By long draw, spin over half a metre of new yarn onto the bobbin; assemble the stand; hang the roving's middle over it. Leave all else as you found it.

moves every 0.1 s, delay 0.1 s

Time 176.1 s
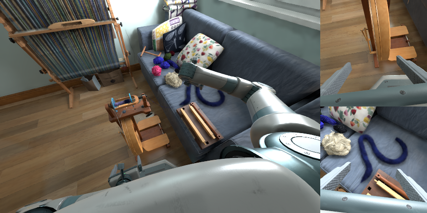C554 R564630395537577552580502440128e619592334 L456682278478580556593500537128e389640223 E484554

hold
hold
E499499
E487491
E469478
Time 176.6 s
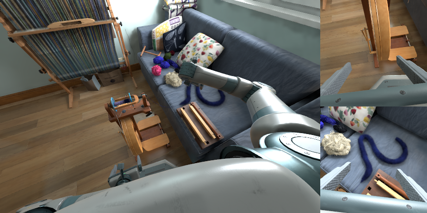C554 R564630395537577552580502440128e619592335 L456682278477580556593500538128e389639223 E484554

E456469
E461472
hold
hold
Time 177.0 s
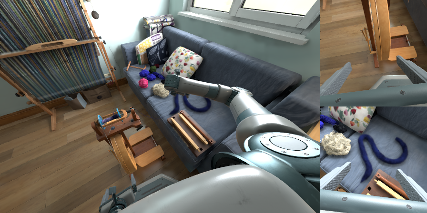C548 R539632400529577557588502453128e602594349 L450684268469580552586500551128e392641204 E476548

hold
hold
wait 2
R500505500500500500460 L500504502500500500460
R499511501500500500460 L501508506499500499460
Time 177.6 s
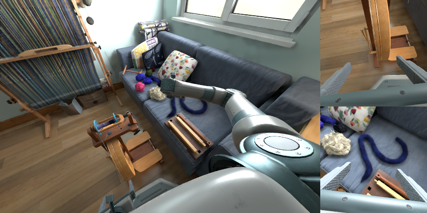C547 R535632400528577558589502455128e599594351 L449685267468580551585500553128e393642201 E474547

R498523503500500500460 L502517513498500499460
R497534504500500499472 L503525520498500498460
R497548507 L504535528497500498460
R496558509 L505543534496500497460
